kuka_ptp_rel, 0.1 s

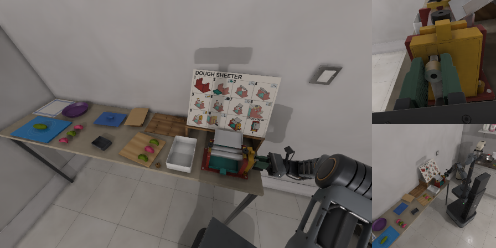R joints 7 54 92 67 105 29, 480 114 94, -35 94 1, 94 35 1, 19. Torso joints 437. Base. Head 33 44. Camera 9 212 669, 60 39 -69, 55 -84 0

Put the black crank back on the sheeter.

PTP_REL {A1 -0.09, A2 -0.08, A3 0.18, A4 0.05, A5 -0.09, A6 -0.08}
GRIP(0.0)
